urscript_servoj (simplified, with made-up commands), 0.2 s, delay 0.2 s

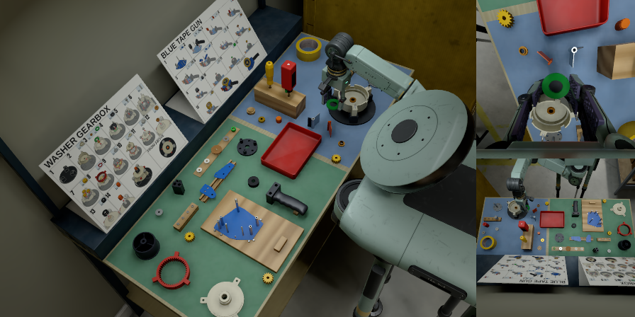R joints 108 109 -71 98 -67 105 -84, 498 -384 117, 0 1 -100, 99 -17 0, 48. Torso joints 569. Base. Camera 41 675 1343, 40 -45 -80, -82 -56 -10
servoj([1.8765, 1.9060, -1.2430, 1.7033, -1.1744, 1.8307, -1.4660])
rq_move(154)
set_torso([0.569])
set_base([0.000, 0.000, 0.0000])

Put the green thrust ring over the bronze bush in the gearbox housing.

servoj([1.8799, 1.8696, -1.3216, 1.4778, -1.2867, 1.8362, -1.6759])
rq_move(174)
